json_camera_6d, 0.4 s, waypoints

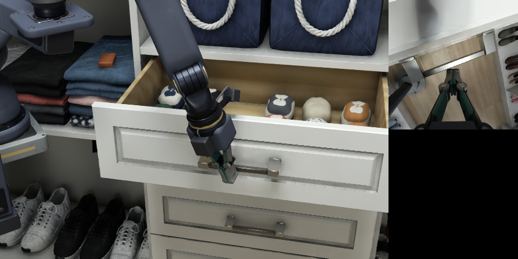R 66 85 1087, 32 75 58, 84 6 -54, 0. Camera 1486, -2 -87 -49
{"arm": {"position": [0.066, 0.085, 1.087], "rotation": [0.436, -0.662, 0.610, 0.841, 0.057, -0.539], "gripper": 0.000}}

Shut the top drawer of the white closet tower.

{"arm": {"position": [0.080, 0.056, 1.136], "rotation": [0.437, -0.670, 0.600, 0.840, 0.066, -0.538], "gripper": 0.000}}
